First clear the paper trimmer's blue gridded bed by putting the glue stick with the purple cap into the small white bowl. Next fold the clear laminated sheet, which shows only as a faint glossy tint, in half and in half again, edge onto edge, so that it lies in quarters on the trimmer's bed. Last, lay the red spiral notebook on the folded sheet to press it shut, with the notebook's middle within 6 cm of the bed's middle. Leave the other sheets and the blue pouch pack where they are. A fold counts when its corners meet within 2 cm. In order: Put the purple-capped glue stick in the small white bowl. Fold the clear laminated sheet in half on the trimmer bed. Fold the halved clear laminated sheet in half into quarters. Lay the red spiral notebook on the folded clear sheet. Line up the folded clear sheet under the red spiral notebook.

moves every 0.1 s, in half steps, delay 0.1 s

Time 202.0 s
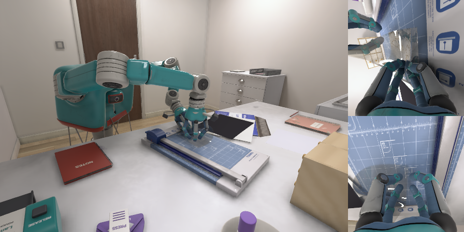C521 R520578404500600500401500512023t500483623i517500623m500519623r483500623e451513383 L521588439543554427420560497001t500505623i508500624m500491626r495500624e497523541

R484424450500508500500t500501500i499500500m500498500r500500501e473464483
R495408478500504500500t500497502i505500503r495500503
R501402507
R507408530
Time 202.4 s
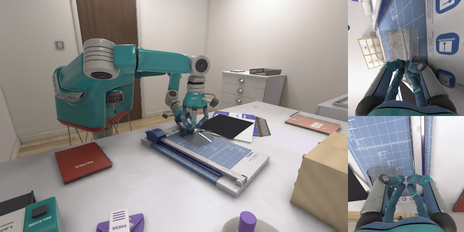C521 R518559398501600500401500515017t500485623i515500623m500515623r486500623e448505382 L521588439542554427420560498001t500505623i508500624m500491626r495500624e497523540

R515432555
R523466580i501500500
R528490592
R526502593
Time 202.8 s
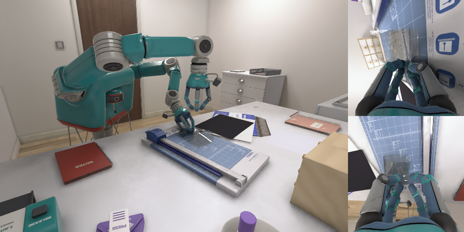C521 R523550414500600500401500515020t500483623i517500623m500516623r484500623e454502394 L521588439542554427420560498001t500505623i508500624m500491626r495500623e497523540

R523504580
R519502563
R510502536
R502500514
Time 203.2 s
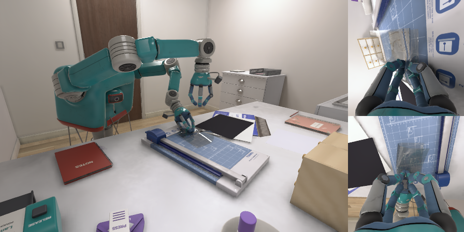C521 R527551428500600500401500515020t500483623i517500623m500516623r483500623e459503404 L521588439542554427420560498001t500505623i508500624m500491626r495500624e497523540

hold
hold
hold
hold
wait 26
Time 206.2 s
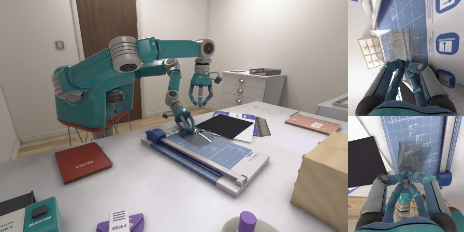C521 R527551428500600500401500515020t500483623i517500623m500516623r483500623e459503404 L521588439542554427420560498001t500505623i508500624m500491626r495500624e497523540

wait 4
R500520500
R500544500
R499564498
R500574500e505526488 Li457500448
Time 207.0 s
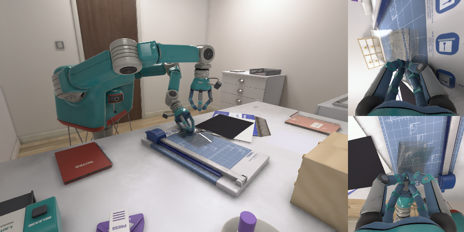C521 R527560428500600500401500515020t500483623i517500623m500516623r483500623e460507402 L521588439542554427420560498001t500505623i508500624m500491626r495500624e497523540

R500578500e506526492
R498576501
R500562500
R500548500
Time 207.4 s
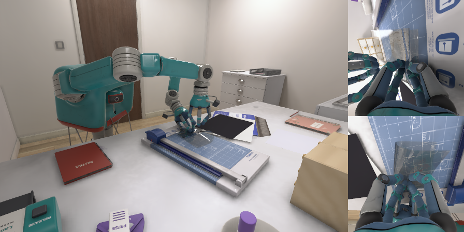C521 R528577428500600500401500515020t500483623i517500623m500516623r483500623e461513400 L521588439542554427420560498001t500505623i508500624m500491626r495500624e497523540

R498540501
R499534498
R505526493
R508520488
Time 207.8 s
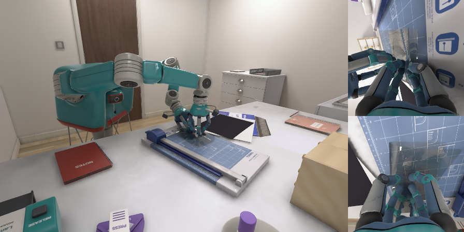C521 R528584428500600500401500515019t500484623i517500623m500516623r483500623e462517400 L521588439542554427420560498001t500505623i508500624m500491626r495500624e497523540

R513512481
R515504474t500497501
R517500473t500495502
R518500475t500494503 L498502501
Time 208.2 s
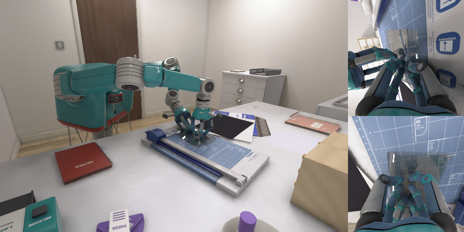C521 R531586423500600500401500515016t500487621i517500623m500516623r483500623e463520401 L521588439543554427420560498001t500505623i508500624m500491626r495500624e497523540

R518500475t500494503
R516502476t500493503
R510508484
R505512493
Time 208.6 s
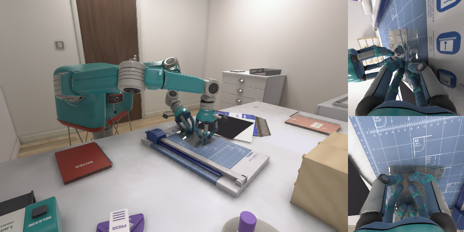C521 R534587419500600500401500515020t500483623i517500623m500516623r483500623e464523402 L521588439543554427420560498001t500505623i508500624m500491626r495500624e497522540

R502508496
Rt500496501
R499504496
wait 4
Rr501500500
hold
Rt500497502
hold
hold
hold
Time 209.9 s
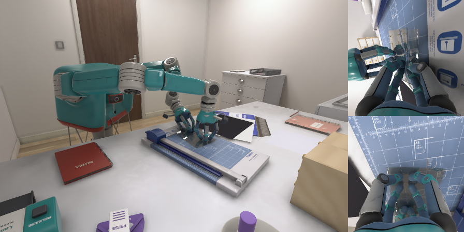C521 R534587419501600500401501515020t500483623i517500623m500516623r484500623e464523402 L521588439543554427420560498001t500505623i508500624m500491626r495500624e497523540

hold
hold
Rt500497501
hold
hold
hold
hold
Rr499500500
hold
hold
hold
hold
Rr499500501
hold
hold
hold
Rr499500501
hold
hold
hold
hold
hold
Rr498500501
hold
hold
Rr498500502
hold
hold
hold
Rr498500501
hold
hold
hold
hold
hold
hold
hold
Rr497500500
hold
hold
hold
hold
hold
Rr498500502
Rt500497501
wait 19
R499492498
R502484499t500498501
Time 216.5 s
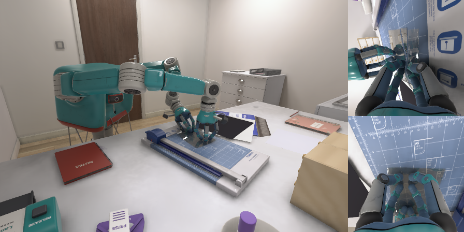C521 R534587419501600500401501515020t500483623i517500623m500516623r483500623e464523402 L521588439543554427420560498001t500505623i508500624m500491626r495500624e497523540

R515486503
R528494508
R521512509
R508524504
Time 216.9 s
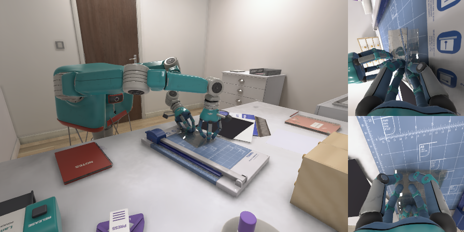C521 R538586420500600500401500515022t500482624i517500623m500517623r483500623e467526409 L521588439543554427420560497001t500505623i508500624m500491626r495500624e497522540

R500520500t500501500
Rr498500501
R500500497
R497486500t500502500
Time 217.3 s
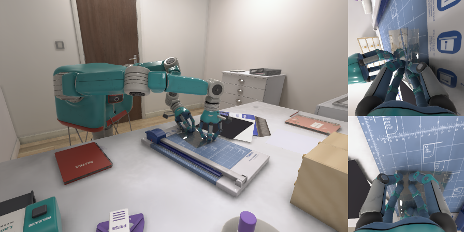C521 R539587420501600500401501515021t500482624i517500623m500517623r483500623e467526409 L521588439543554427420560497001t500505623i508500624m500491626r495500624e497523540

R488486513t500502499
R476490531
R470496539
R470500536r498500501
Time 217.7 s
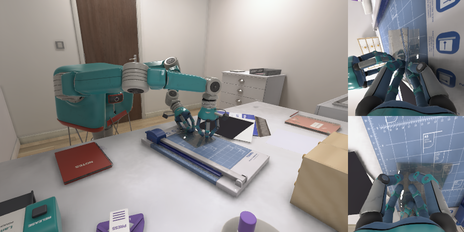C521 R535585425501600500401501515019t500484623i517500623m500516623r483500623e465522406 L521588439543554427420560498001t500505623i508500624m500491626r495500624e497522540

R482512523t500499500
R494524508
R497522503
hold
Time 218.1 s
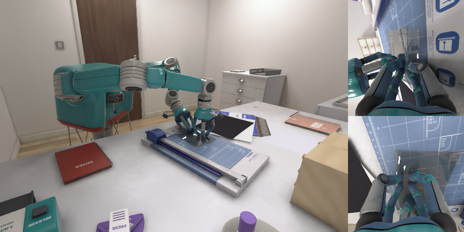C521 R533587428501600500401501515020t500484623i517500623m500516623r484500623e465521404 L521588439543554427420560498001t500506623i508500624m500491626r495500624e497522540

R497496500
R497476500t500499501
R498456501i499500500
R498440501
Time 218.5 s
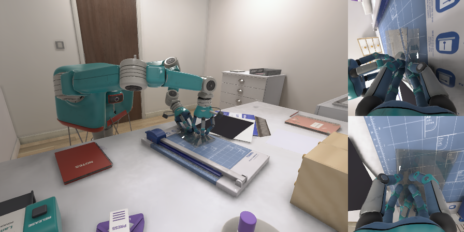C521 R532582428500600500401500515020t500483623i517500623m500517623r482500624e464519405 L521588439543554427420560498001t500506623i508500624m500491626r495500624e497522540

R499440498r501500500
R499450498t500501500r501500499
R499470498
Rr501500499
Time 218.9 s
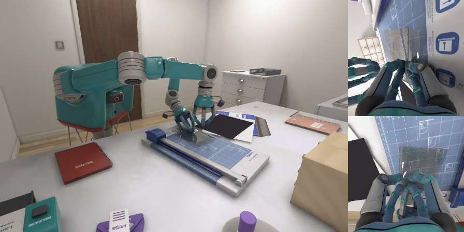C521 R532572428500600500401500515020t500483623i516500623m500517623r483500623e464514405 L521588439543554427420560498001t500506623i508500624m500491626r495500624e497522540

hold
Ri501500500
hold
R500494500 L500504500
R500488500e500494503 Le499500496
R498482501e500490503 Le498500494
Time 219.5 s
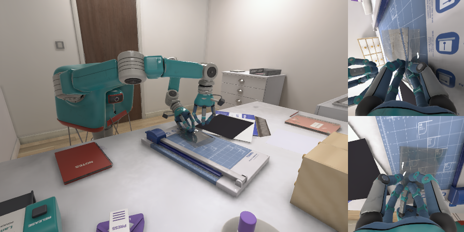C521 R532572428500600500401500515020t500484623i517500623m500517623r483500623e463514406 L521588439543554427420560498001t500506623i508500624m500491626r495500623e496522540

R498480501e500488503 L500506500e499504496
R500476500e498484504 Le499506496
R500470500e497478505 Le497504497
R497468500e497476505 Le496504495
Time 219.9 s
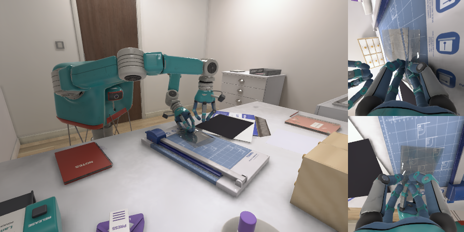C521 R532567428500600500401500515020t500484623i517500623m500517623r483500623e463510407 L521588439543554427420560498001t500506623i508500624m500491626r495500624e496521540

R498464501e498474507 Le495504497
R500460500e496470508 Le493504495
R500458500e496466508 Le493506498
R498458501e498466510 L499506498e494516502
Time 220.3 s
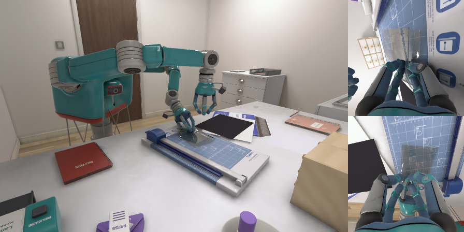C521 R532559428500600500401500515020t500484623i517500623m500517623r483500623e462503408 L521588439543554427420560498001t500506623i508500624m500491626r495500624e494521539

R500456500e496468508 L499504498e494526508
R499456498e496466508 Le490532513
R499456498e496464508 L500504500e488532513
R498458501e498466510 Le483532511
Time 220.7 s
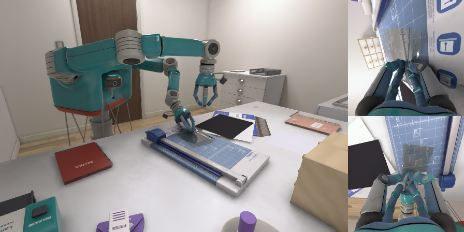C521 R532549428500600500401500515020t500484623i517500623m500517623r483500623e462495410 L521588439542554427420560498001t500506623i508500624m500491626r495500624e493525541

R498460501e499466508 L501502502e481528508
R500462500e499468508 Le480526507
R500466500e499472508 Le478524505
R498470501e500476506 L501502502e480520504
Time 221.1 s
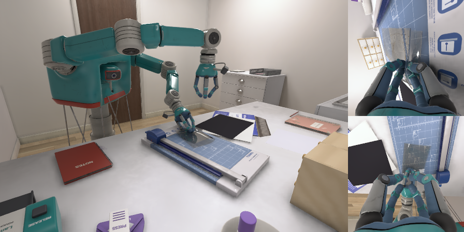C521 R532541428500600500401500515020t500484623i517500623m500517623r483500623e462488412 L520588439542554427420560498001t500505623i508500624m500491626r495500624e489530543

R497472500e498478504 L501502502498498501500e483514501
R499476498e498484504 L501502502e484512500
R500480500e501488504 L501500502e487510500
R498488501e500492503 Le492506499
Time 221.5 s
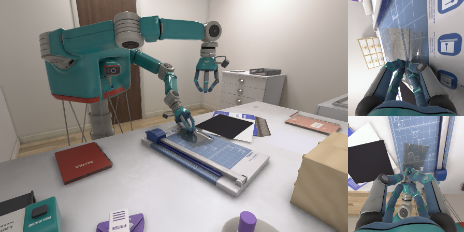C521 R532536428500600500401500515020t500484623i517500623m500517623r483500623e461484413 L520588439542554427420560498001t500505623i508500624m500491626r495500624e485532543

R498492501
hold
hold
hold
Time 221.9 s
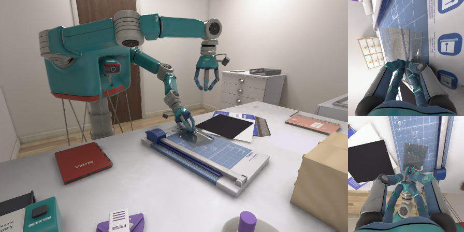C521 R532535428500600500401500515020t500484623i517500623m500517623r483500623e461483413 L520588439542554427420560498001t500506623i508500624m500491626r495500624e485532544

hold
hold
R499498498
hold
hold
hold
R498496501
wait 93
Rt500496501i503500501m500504501r497500501
Rt500475505i524500505m500525505r476500505
Rt500442499i558500499m500558499r442500499
Rt500425482i576500482m500577482r424500483
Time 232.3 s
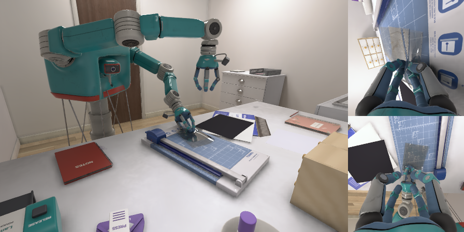C521 R532535428500600500401500515065t500460629i538500628m500538628r463500628e461483413 L520588439542554427420560498001t500505623i508500624m500491626r495500623e485532544

Rt500436471i568500470m500567470r432500470
Rt500463473
Rt500485485r482500483
hold
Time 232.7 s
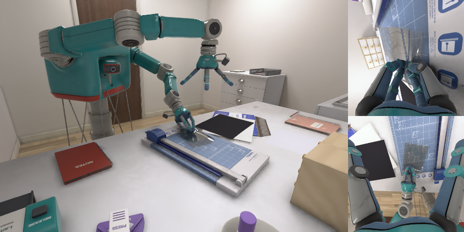C521 R532535428500600500401500515126t500397601i603500601m500601604r399500603e461483413 L520588439542554427420560498001t500505623i508500624m500491626r495500623e485532544

hold
hold
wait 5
R481504487500496500500
R460512471500492500500
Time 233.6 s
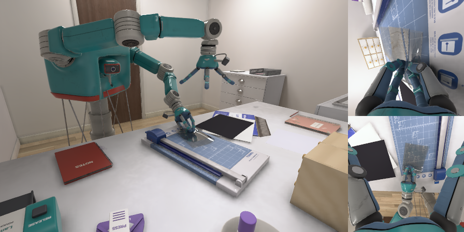C521 R532535428500600500401500515126t500396600i604500600m500602603r396500600e460483410 L520588439542554427420560498001t500505623i508500624m500491626r495500623e485532543

R439520452500488500500
R425526445500484500500
R418528443500482500500
R417528442501482502500
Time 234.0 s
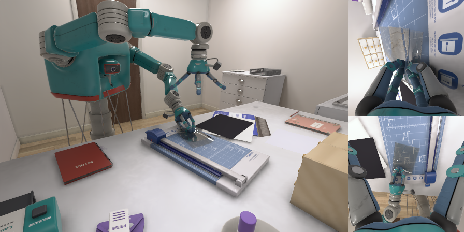C521 R518540418501600500400501505126t500396600i604500600m500602603r396500600e450481387 L521588439542554427420560498001t500505623i508500624m500491626r495500623e485532544

R418528443501484502500
R420528442500482500500
R419528441500482500500
R417530442501482502500
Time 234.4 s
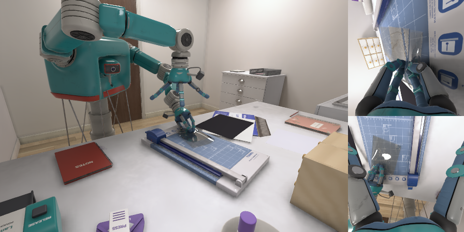C521 R500547405501600500400501491126t500396599i604500600m500602603r396500600e435481370 L520588439542554427420560498001t500505623i508500624m500491626r495500623e485532544

R417530442501482502500
R419528441498484501500
R419528441498484501500
R419530441500482500500
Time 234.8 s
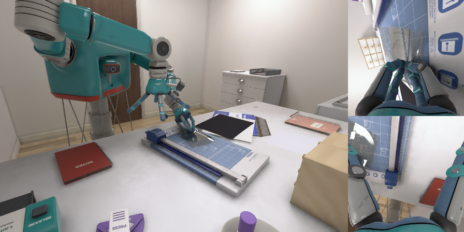C521 R482554391500600500402500478126t500396599i604500600m500602603r396500600e417482359 L520588439542554427420560498001t500505623i508500624m500491626r495500623e485532544

R419530441500482500500
R421528441500484500500
R421528441500484500500
R419528441500482500500
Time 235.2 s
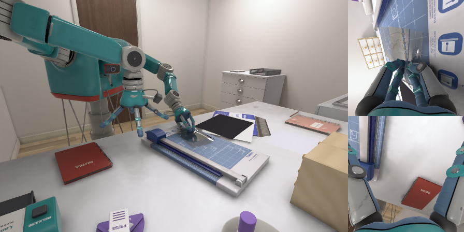C521 R464561378500600500406500466126t500395599i604500600m500602603r396500600e398483353 L520588439542554427420560498001t500505623i508500624m500491626r495500623e485532543

R418530443500482500500
R419530448500482500500
R416534466498482501500
R416538487498482501500
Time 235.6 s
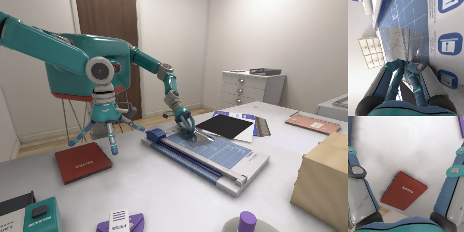C521 R446568366500600500412500453126t500395599i604500600m500602603r396500600e382481353 L520588439542554427420560498001t500505623i508500624m500491626r495500623e485532543

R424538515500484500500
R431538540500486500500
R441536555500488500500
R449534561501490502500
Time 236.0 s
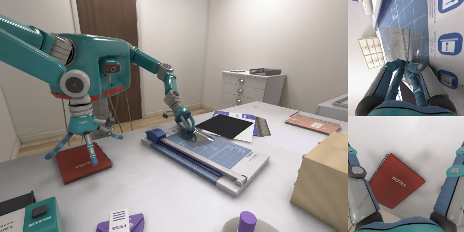C521 R430577371500600500418500442126t500395599i604500600m500602603r396500600e374481353 L520588439542554427420560498001t500505623i508500624m500491626r495500623e485532543

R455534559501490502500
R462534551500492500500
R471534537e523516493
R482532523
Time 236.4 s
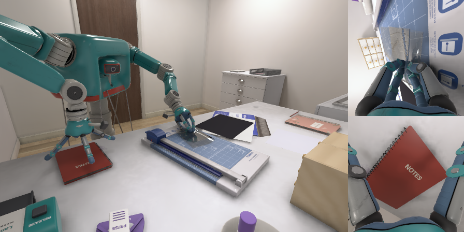C521 R420586383500600500422500437126t500395599i604500600m500602603r396500600e377484352 L520588439542554427420560498001t500505623i508500624m500491626r495500623e485532543

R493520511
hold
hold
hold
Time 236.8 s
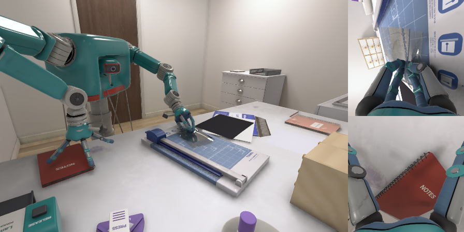C521 R419589385500600500422500437126t500395599i604500600m500602603r396500600e380485352 L520588439542554427420560498001t500505623i508500624m500491626r495500623e485532543

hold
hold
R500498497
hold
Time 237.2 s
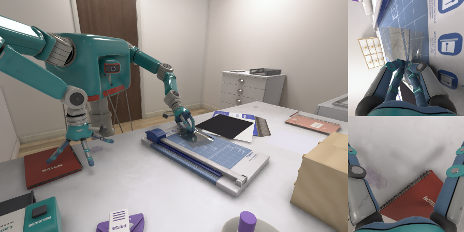C521 R419589385500600500422500437126t500395599i604500600m500602603r396500600e380485352 L520588439542554427420560498001t500505623i508500624m500491626r495500623e485532543

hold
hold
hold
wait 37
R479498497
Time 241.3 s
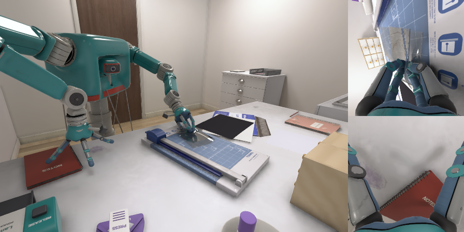C521 R419589385500600500422500437126t500395599i604500600m500603602r396500600e379485352 L520588439542554427420560498001t500505623i508500624m500491626r495500623e485532543

R457502492500498500500
R439504486
R426506484
R423506483500498500500
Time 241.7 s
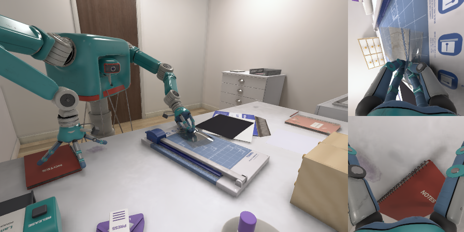C521 R409590383500600500423500436126t500395599i604500600m500603602r396500600e370481354 L520588439542554427420560498001t500505623i508500624m500491626r495500623e485532543

R427506485
R446510488
R465514493
R485510497
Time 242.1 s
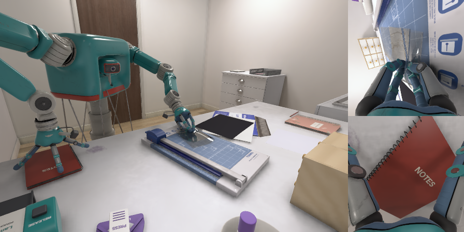C521 R395593380500600500423500436126t500395599i604500600m500603602r396500600e365478356 L520588439542554427420560498001t500505623i508500624m500491626r495500623e485532543

hold
hold
hold
hold
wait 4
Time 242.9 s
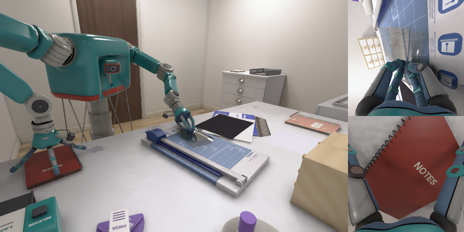C521 R394594380500600500423500436126t500395599i604500600m500603601r396500600e365478356 L520588439542554427420560498001t500505623i508500624m500491626r495500623e485532543

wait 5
R499498498
hold
hold
hold
hold
Rt500503503i500500499m500499501r500500499
Rt500511512i498500503m500490510r502500502
Rt500522519i495500506m500479517r505500506
Rt500526519i494500506m500474519r506500506
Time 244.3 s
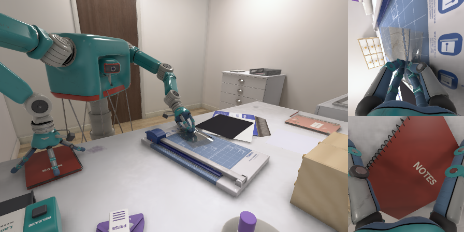C521 R394594380500600500423500436126t500405610i602500603m500594611r400500604e365478356 L520588439542554427420560498001t500505623i508500624m500491626r495500623e485532543

Rt500522513i495500505m500479513r503500503
Rm500487506r503500503
Rt500513506i498500502m500486506
Rt500514506i498500502m500484506r503500502
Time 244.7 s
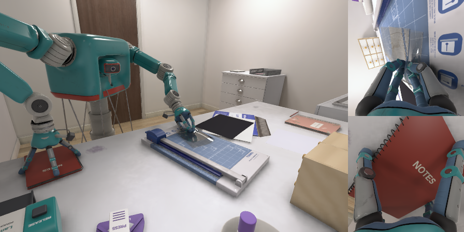C521 R394593379499600499423499436126t500418618i597500608m500584618r402500607e365478356 L520588439542554427420560498001t500505623i508500624m500491626r495500623e485532543

Rt500516507m500482506r503500502
Rt500517506i498500501m500480505
Rt500518507m500479506r502500502
Rt500529508m500460510
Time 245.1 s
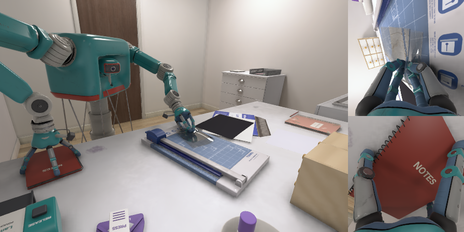C521 R394593380500600500423500436126t500420619i596500608m500581617r402500607e365478356 L520588439542554427420560498000t500505623i508500624m500491626r495500623e485532543

Rt500547508i496500503m500434506r504500504
Rt500564503i494500505m500413493r505500504
Ri492500507r505500504
Ri492500507r505500504
Ri492500507r505500504
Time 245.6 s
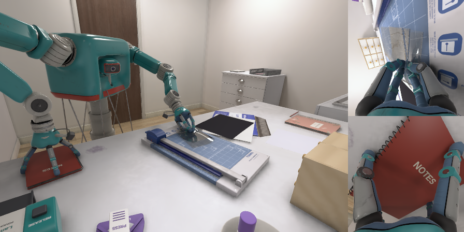C521 R394593380501600500423501436126t500421620i594500611m500580618r404500609e364478356 L520588439542554427420560498000t500505623i508500624m500491626r495500623e485532543

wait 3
Rt500562502i491500506r505500504
Ri502500498r498500498
Ri505500495r496500496
Ri508500492r495500496
Ri510500490r496500496
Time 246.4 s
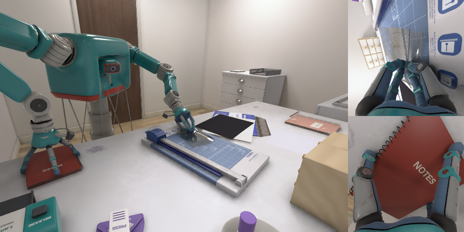C521 R394593380501600500423501436126t500421620i595500610m500580618r402500606e364478356 L520588439542554427420560498000t500505623i508500624m500491626r495500623e485532543

Ri510500490r499500499
Ri504500496r501500501
Ri498500502r501500501
hold
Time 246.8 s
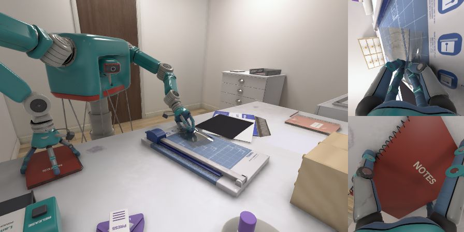C521 R394593380501600501423501436126t500421620i601500603m500580618r401500606e364478356 L520588439542554427420560498000t500505623i508500624m500491626r495500623e485532543

hold
hold
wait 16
R500496497
R502488496
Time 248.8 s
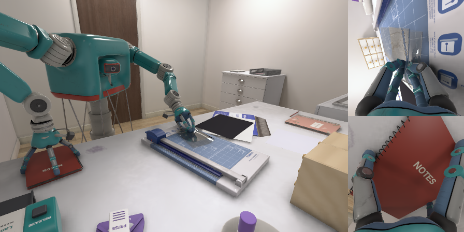C521 R394593380501600501423501436126t500421620i599500606m500580618r402500606e364477357 L520588439542554427420560498000t500505623i508500624m500492626r495500623e485532543

R510484487 Lm500546442
R516484479
R519492473i498500502
R524500472
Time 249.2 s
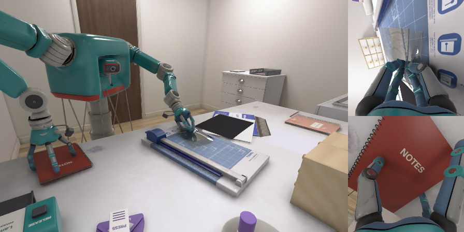C521 R396588377502600501423503436055t500461627i599500606m500529627r402500606e361474359 L520588439542554427420560498000t500505623i508500624m500492626r495500623e485532543

R526496475t500504500m500479490
R519490476t500503499m500491494
R511490485i501500500m500496497
Ri501500499
